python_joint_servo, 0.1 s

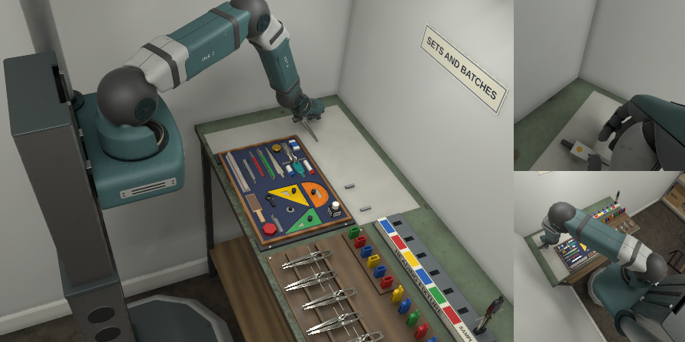R joints -26 76 80 -18 34, 640 314 841, 0 37 -93, 100 -1 0, 12, tips 17 28 107, 17 66 108, 7 44 74. Torso joints 808. Base. Camera -33 -840 1893, 29 66 -70, 93 -38 3
arm.servo_j([-0.448, 1.325, 1.396, -0.314, 0.587])
arm.gripper.move(0.012)
arm.move_thumb(0.017, 0.028, 0.107)
arm.move_index(0.017, 0.066, 0.108)
arm.move_middle(0.007, 0.044, 0.074)
torso.move(0.808)
base.move(0.000, 0.000, 0.000)

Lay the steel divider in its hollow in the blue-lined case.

arm.servo_j([-0.447, 1.331, 1.393, -0.317, 0.586])
arm.move_thumb(0.017, 0.028, 0.106)
arm.move_index(0.017, 0.065, 0.108)
base.move(0.000, 0.000, -0.001)
